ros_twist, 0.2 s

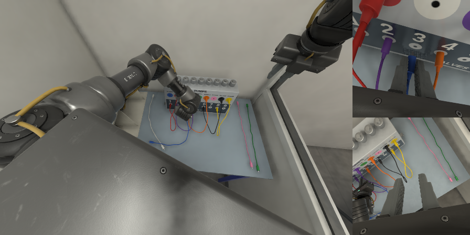R 547 -110 1352, 34 0 -94, 0 -100 0, 25. L 562 217 945, 60 29 -74, 42 -91 -1, 12. Base. Head 28 58. Camera 111 32 1608, 46 25 -85, 47 -88 0

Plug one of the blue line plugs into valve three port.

right_twist: {linear: {x: 0.000, y: 0.000, z: 0.000}, angular: {x: 0.00, y: 0.00, z: 0.00}}
right_gripper: {position: 0.025}
left_twist: {linear: {x: 0.027, y: 0.012, z: -0.035}, angular: {x: 0.11, y: -0.19, z: -0.12}}
left_gripper: {position: 0.000}
cmd_vel: {linear: {x: 0.000, y: 0.000}, angular: {z: 0.00}}
head: {pan: 0.00, tilt: 0.00}
